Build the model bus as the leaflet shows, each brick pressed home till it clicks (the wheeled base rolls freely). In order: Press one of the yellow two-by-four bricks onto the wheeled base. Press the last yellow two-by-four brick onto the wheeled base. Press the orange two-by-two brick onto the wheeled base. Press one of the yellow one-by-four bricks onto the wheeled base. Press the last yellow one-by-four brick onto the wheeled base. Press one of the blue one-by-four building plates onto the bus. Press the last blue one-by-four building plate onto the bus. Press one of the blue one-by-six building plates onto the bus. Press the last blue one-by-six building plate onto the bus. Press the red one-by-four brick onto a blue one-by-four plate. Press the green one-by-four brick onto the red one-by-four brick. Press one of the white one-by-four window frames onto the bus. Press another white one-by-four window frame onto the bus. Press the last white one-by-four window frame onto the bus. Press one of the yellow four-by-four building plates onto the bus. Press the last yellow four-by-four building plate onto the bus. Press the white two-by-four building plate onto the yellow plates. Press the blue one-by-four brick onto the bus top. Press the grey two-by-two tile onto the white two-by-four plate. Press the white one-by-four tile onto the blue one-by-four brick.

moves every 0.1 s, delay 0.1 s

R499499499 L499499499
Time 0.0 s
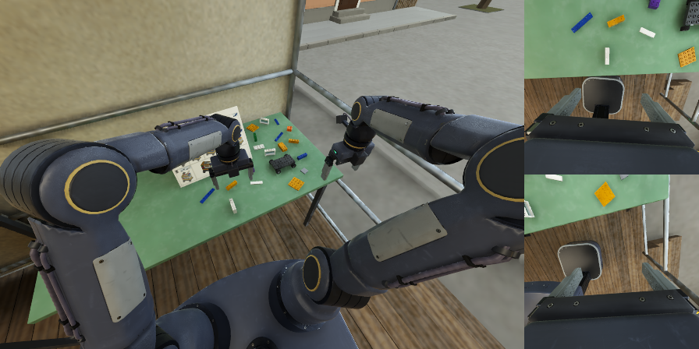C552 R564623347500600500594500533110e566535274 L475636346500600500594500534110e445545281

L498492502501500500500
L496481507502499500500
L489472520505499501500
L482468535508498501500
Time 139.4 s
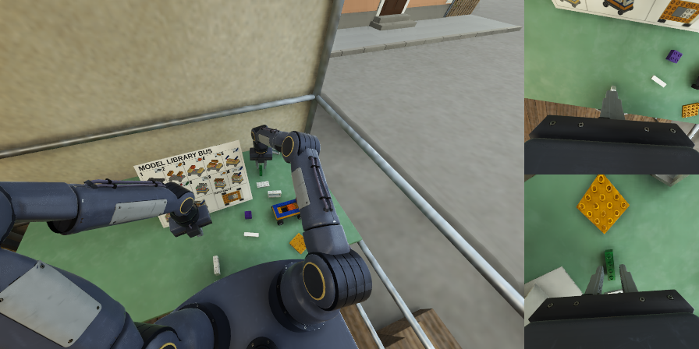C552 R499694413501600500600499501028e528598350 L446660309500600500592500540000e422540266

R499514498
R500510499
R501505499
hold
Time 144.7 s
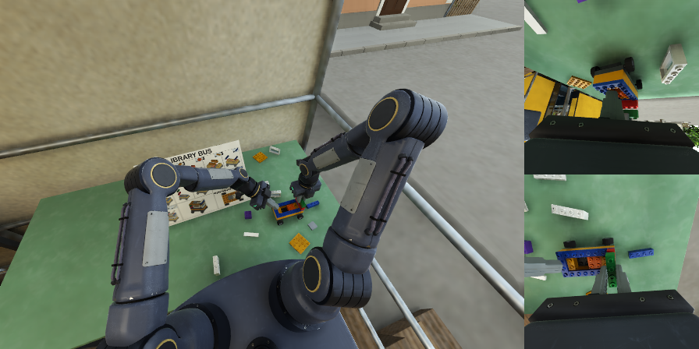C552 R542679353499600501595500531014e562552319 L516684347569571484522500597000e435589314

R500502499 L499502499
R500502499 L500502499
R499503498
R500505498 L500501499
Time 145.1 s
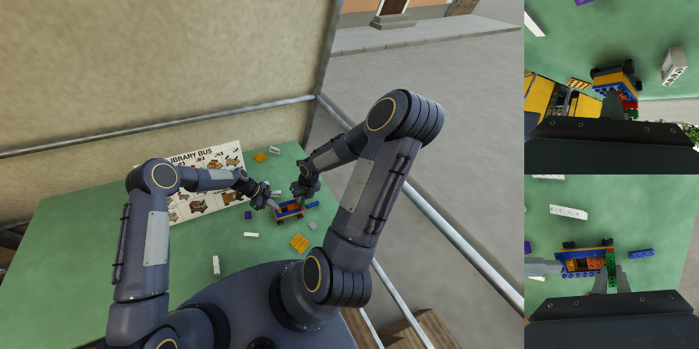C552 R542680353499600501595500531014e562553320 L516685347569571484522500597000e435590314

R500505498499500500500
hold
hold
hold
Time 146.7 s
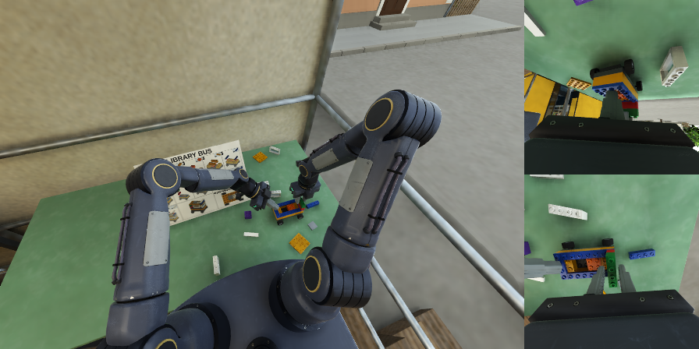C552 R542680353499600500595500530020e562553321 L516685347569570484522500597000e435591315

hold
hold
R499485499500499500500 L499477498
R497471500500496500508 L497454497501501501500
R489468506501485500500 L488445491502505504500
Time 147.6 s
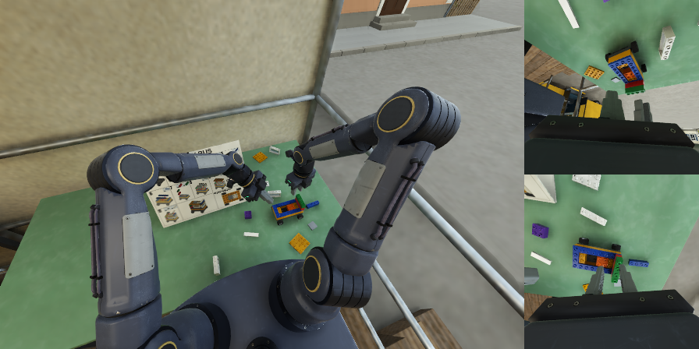C552 R534668359500600500579500561027e563550316 L506662341559578479534499594000e432569304

R472513519500463500500 L437487464509523518500
R473518518500464500500 L437491465511524517500
R474523518501464500500 L438493466512524516500
R476529516501467500500 L436496466514524515500
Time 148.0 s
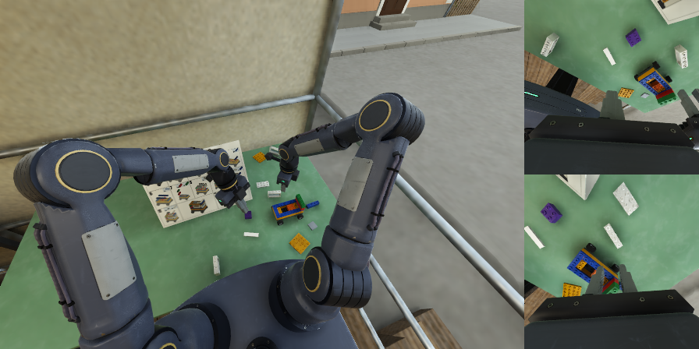C552 R523673367500600500537500593027e561559327 L481656327531592477563499578000e429553289

R480531513501473500500 L437498467515524514500
R487527507500484500500 L442502470514523512500
R494520503500493500500 L451505475513520509500
R499511501501497500500 L466510482509514506500
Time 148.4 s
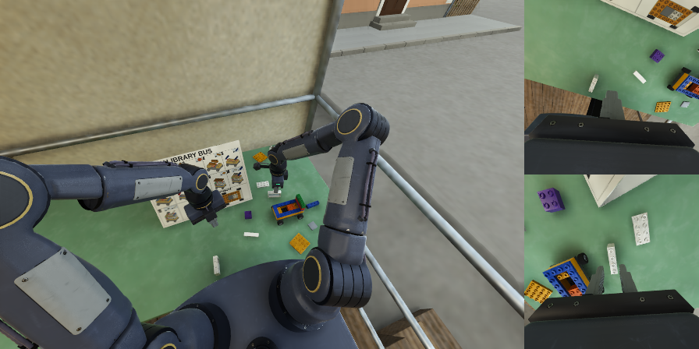C552 R515686373500600500499500600027e557571338 L456655314507599491585499553000e424542271

R500503500 L480513489506508504500
L492510495
L498503498
hold
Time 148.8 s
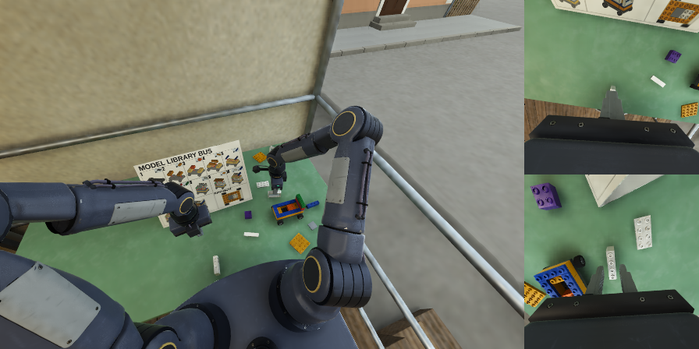C552 R515689373500600500496500600027e556572339 L446660309500600500592500540000e422540266

hold
R500507499
R499514499500499500500
R499515499
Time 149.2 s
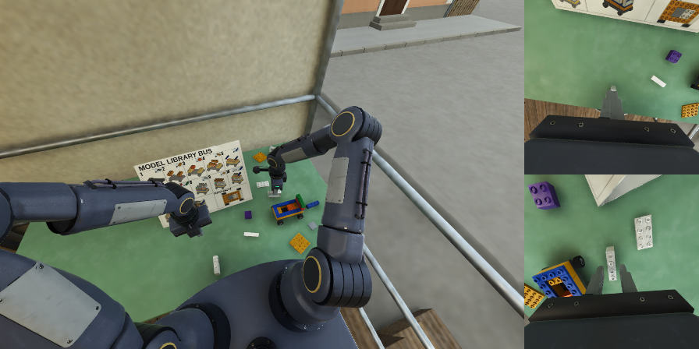C552 R515691373500600500496500600027e556573340 L446659309500600500592500540000e422540266

R499511499
hold
R500501499
hold
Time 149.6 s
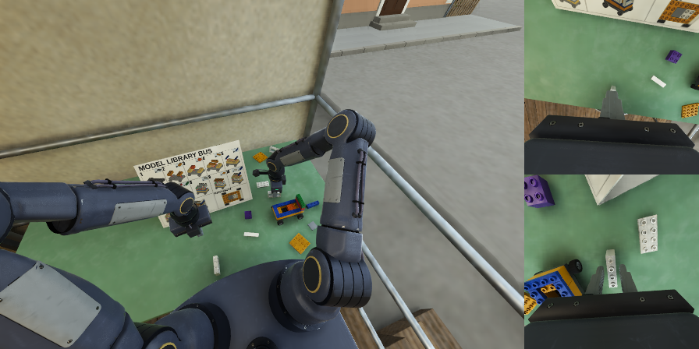C552 R515695373500600500495500600027e554576342 L446659309500600500592500540000e422540266

R500499499500500500472
hold
hold
hold
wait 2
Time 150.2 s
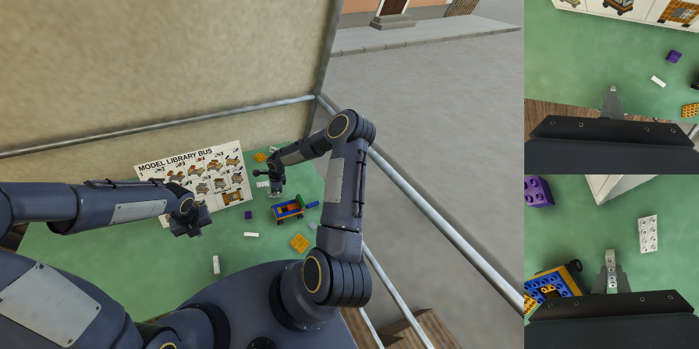C552 R515695373500600500495500600014e554576342 L446660309500600500592500540000e422540266

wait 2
R501487497
R504473494500498500500
R511462483500493500500
R518460471500489500500
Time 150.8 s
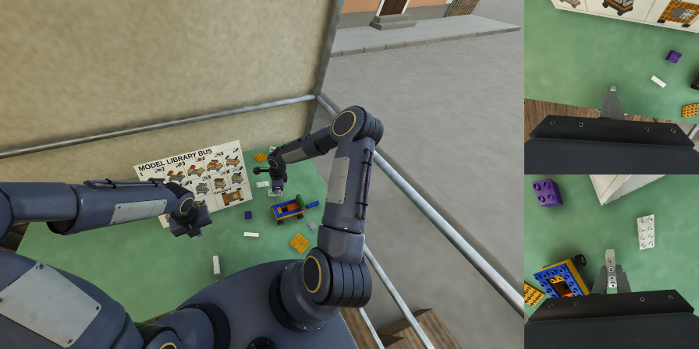C552 R516688371500600500493500600014e556572339 L446660309500600500592500540000e422540266

R523467464500487500500
R523478464500486500500
R517493473499489500500
R510504484499493500500e509500496
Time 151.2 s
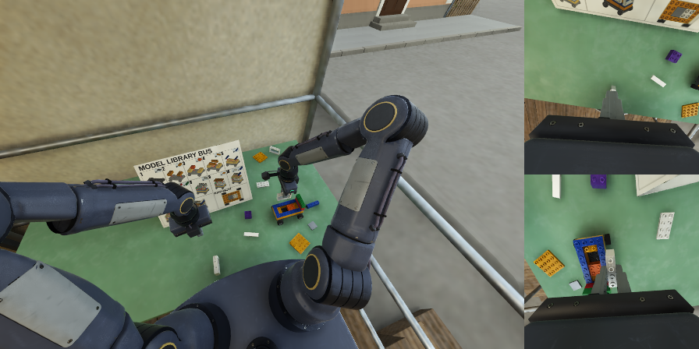C552 R525676358500600501474499597014e564559326 L446659309500600500592500540000e422540266

R504507493
R502505497
hold
hold
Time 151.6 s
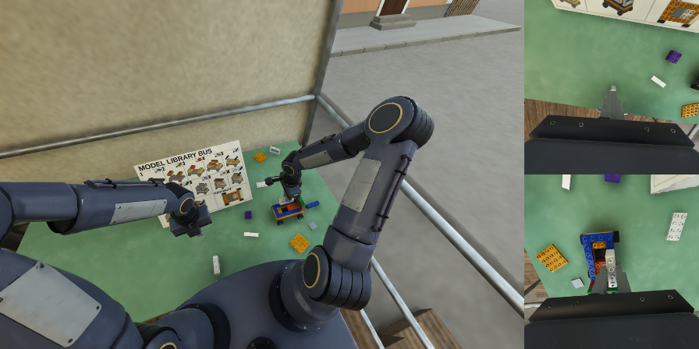C552 R527678355500600500470500595014e567559325 L446660309500600500591500540000e422540266

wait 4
R500501499500500499500
R500503499
R500504499
R500503499
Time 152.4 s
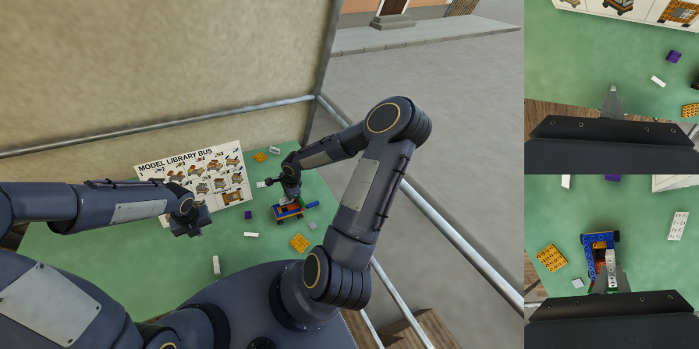C552 R527679355501600500470500595014e566559326 L446660309500600500592500540000e422540266

R500504499
R501506498
R501507498
hold
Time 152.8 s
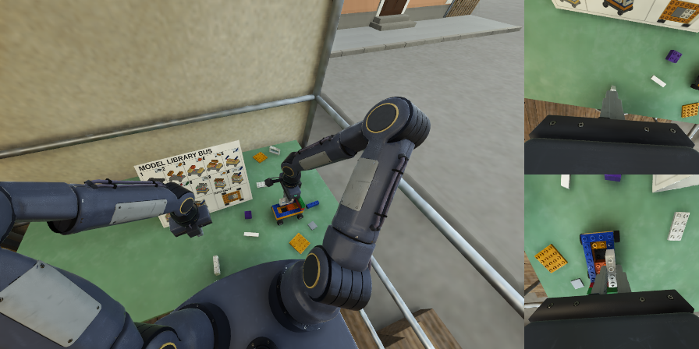C552 R527680355500600500470500595014e566560326 L446660309500600500592500540000e422540267

hold
hold
R500502499
R500498500
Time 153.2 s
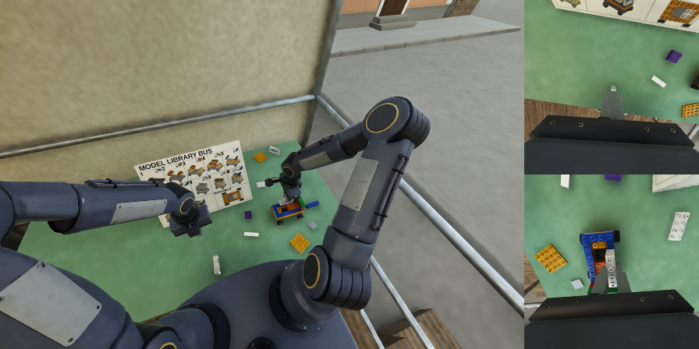C552 R527680355500600500470500595014e566560327 L446660310500600500591500540000e422540267

R499497500
L500499498
hold
R500501499
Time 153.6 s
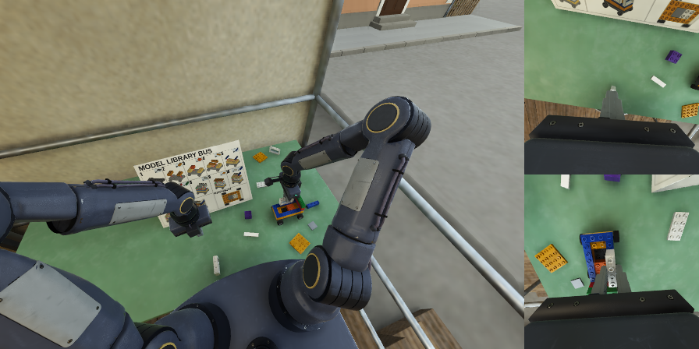C552 R526679355501600500470500595014e566559326 L446659309500600500592500540000e422540266

R500502499
R500503499
R500504498
R501505498
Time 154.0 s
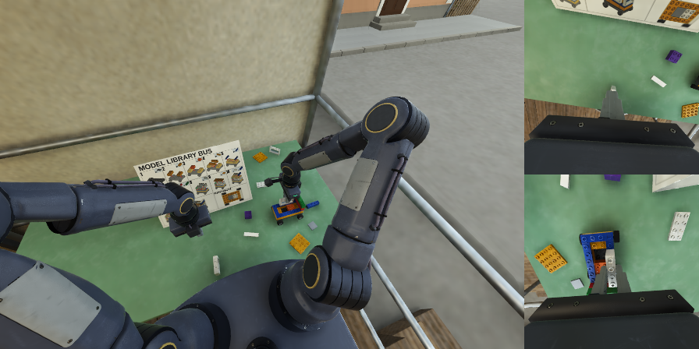C552 R527680355501600500470500595014e566560326 L446660309500600500592500540000e422540266

R501506498
hold
hold
hold
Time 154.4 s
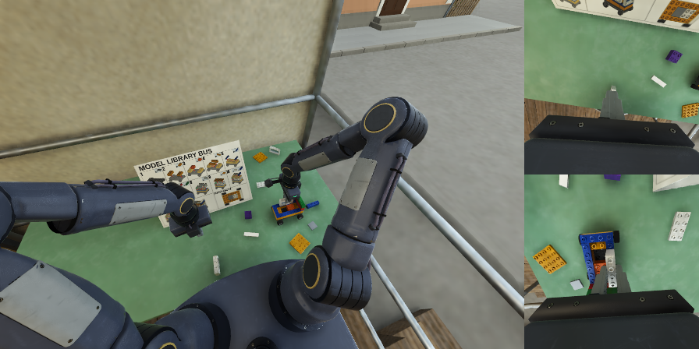C552 R527681355501600500470500595014e566560327 L446660309500600500592500540000e422540266

R500501499
R500499499500500500510
R500499499500500500505
hold
hold
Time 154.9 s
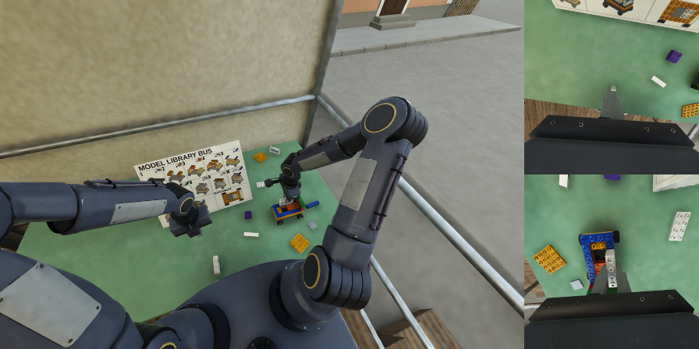C552 R527680355501600500470500595018e566560327 L446660309500600500591500540000e422540266

hold
hold
hold
hold
R499485499500499500500 L500476499
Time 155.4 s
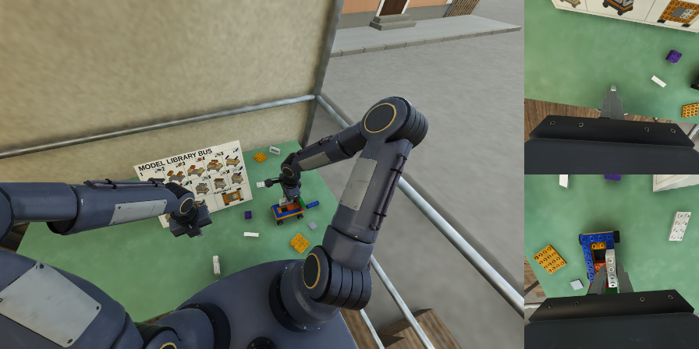C552 R527680355501600500470500595019e566560327 L446660309500600500592500540000e422540266

R496470496500498500509 L498453499
R485462485500491500500 L492441499
R472463474500483500500 L482442500
R462473466500477500500 L465450502500499500500
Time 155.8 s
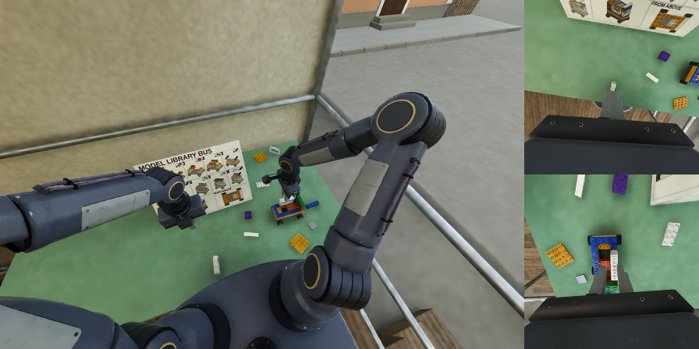C552 R522669351500600500462500592019e566554321 L444641309500600501592500540000e419536253

R456486461500473500500 L450461501500498500500
R454496459500472500500 L441474496499498500500
R453501458500471500500e475506517 L438483488499498500500
R454506458499471500500 L441496475500497500500
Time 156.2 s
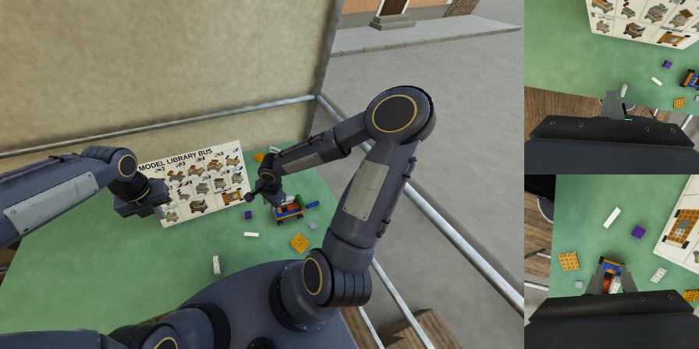C552 R504663335501600501429500571028e560550319 L423626309501600500591499542000e416535239

R455509458499471500500 L449509464500497501500
R455512458500472500500 L465524456500497501500
R455514458500472501500 L479536453500497501500
R456517459499472501500 L491544460
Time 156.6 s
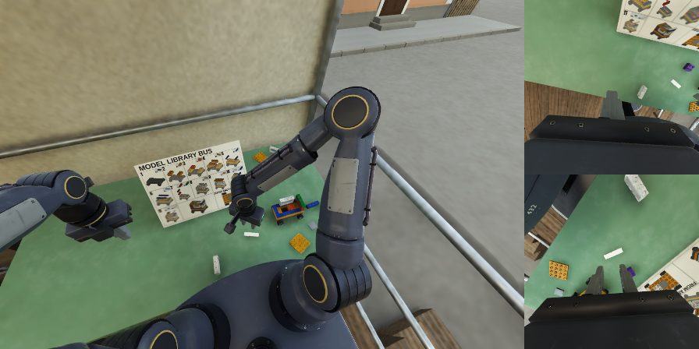C552 R485668318501600501406501535028e544555328 L404633294501600501589499546000e416536228

R458519461499473500500 L499543473
R458522462500474500500 L501537485499499500500
R459524462500474501500 L501527493
R464526466500477501500e447530499 L501514497
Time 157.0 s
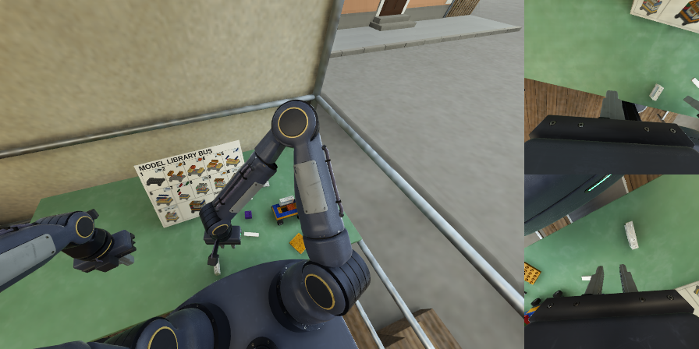C552 R466676302501600501400501496028e519564333 L403650284500600500588500548000e416536229

R472527474500482501500e457529498
R483524483500489501500
R492520492500495501500
R498511497 L501499500
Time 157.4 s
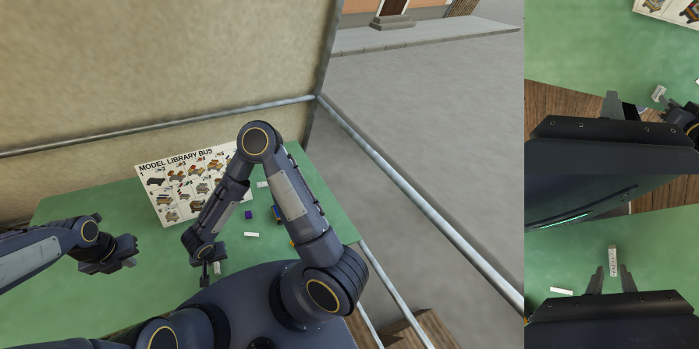C552 R456687292501600501404501474028e499576331 L403652284500600500588500548000e415536231

hold
R501499500500500500500
hold
hold
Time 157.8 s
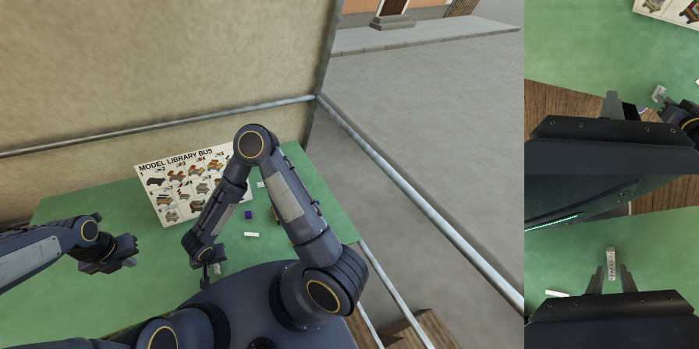C552 R455689292500600500404501473028e497577331 L403652284500600500588500548000e415536231

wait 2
R502500500 L502499500
hold
R502500500 L502499500
hold
R501499500
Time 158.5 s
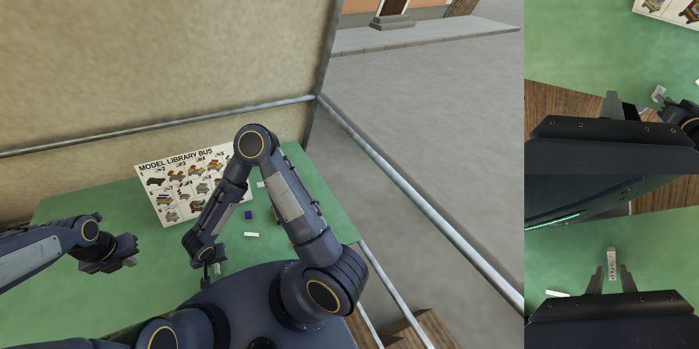C552 R456689292500600500404501473028e497578331 L403652284500600500588500548000e415536232

R501499500
R501503500500501500500
R500510499500503500500
R500514499500503501500
R501512499
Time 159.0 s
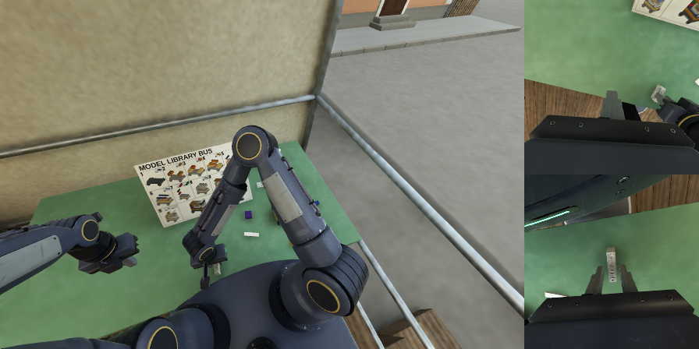C552 R456692292500600500403501476028e496579331 L403652284500600500588500548000e415536232

R502508500
hold
hold
R501500499500500500471
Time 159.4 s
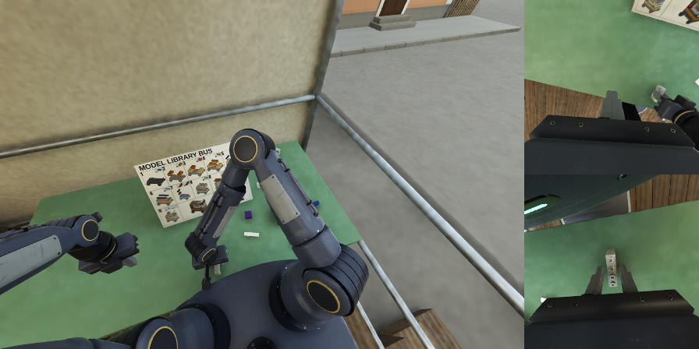C552 R456695292500600500403500476028e495581331 L403652284500600500588500548000e415536232

hold
hold
hold
hold
hold
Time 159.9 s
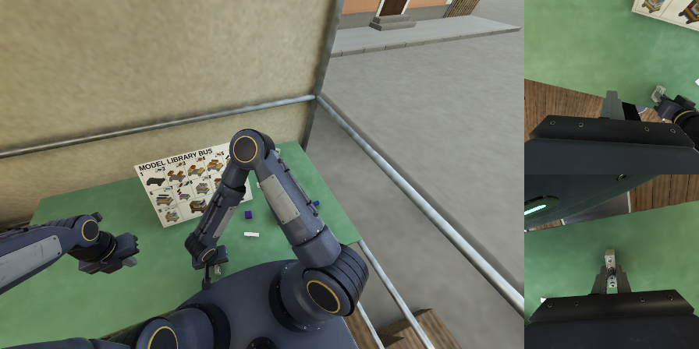C552 R456695292500600500403500476014e494581331 L403652284500600500588500548000e415536232

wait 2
R504487502500502500500
R510476506500506500500
R524470516500513500500
R538471525500521500500
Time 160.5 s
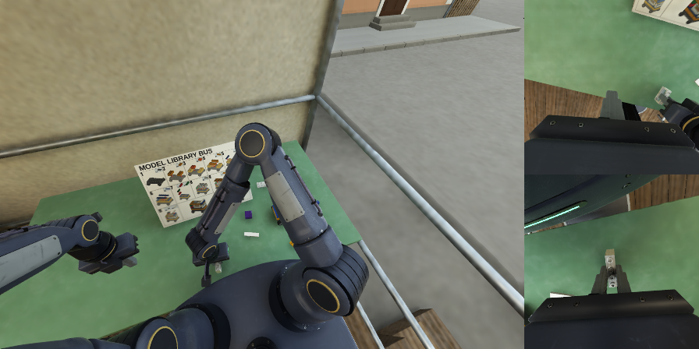C552 R459689294500600500402500482014e498577332 L403652284500600500588500548000e415536232

R546476530500526500500e558472508
R549480533500528500500
R550484534500528499500
R551487534500529499500
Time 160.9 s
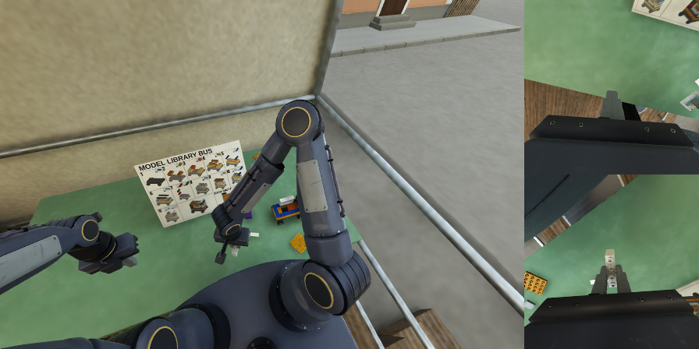C552 R477679307499600500402499520014e521565334 L403652284500600500588500548000e415536231

R551490534500529500500
R551491535500530500500
R552492535500530500500
R552494535500529499500
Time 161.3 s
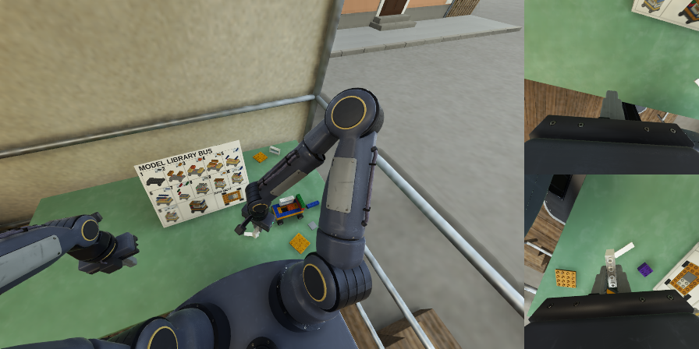C552 R499675322500600500420500559014e546556329 L403652284500600500588500548000e415536231

R552496534500529499500
R551498534500529499500
R547501532501527500500
R540505527501523500500
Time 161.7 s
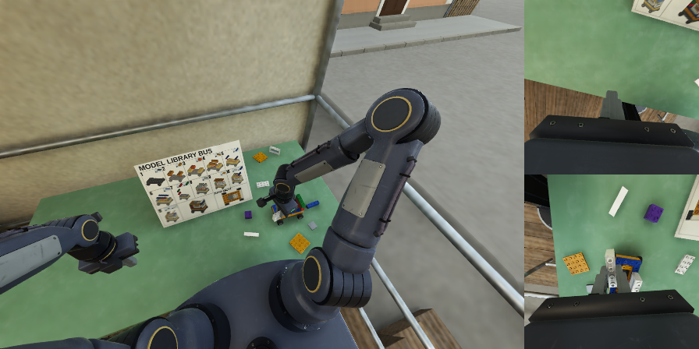C552 R520673337500600499452501587014e562552320 L403652284500600500588500548000e415536232

R527509518500516500500
R515512510500509499500e506509508
R506509504
R502505500
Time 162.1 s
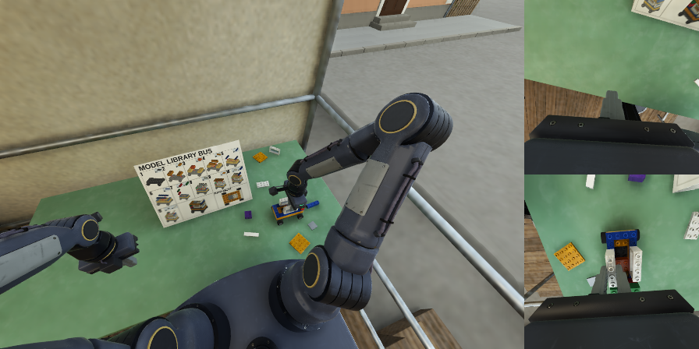C552 R530678344500600500470500596014e568554319 L403652284500600500588500548000e415536232

R500502499
hold
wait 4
R500499498
hold
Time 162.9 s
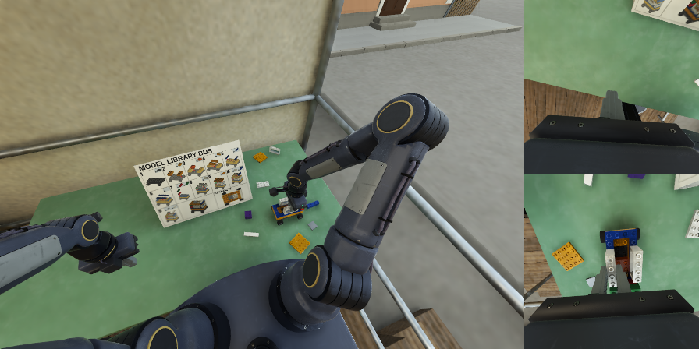C552 R531679344500600500470500595014e568555321 L403652284500600500588500548000e415536231

hold
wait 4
R500501499500501501500
R499503500
R500503500
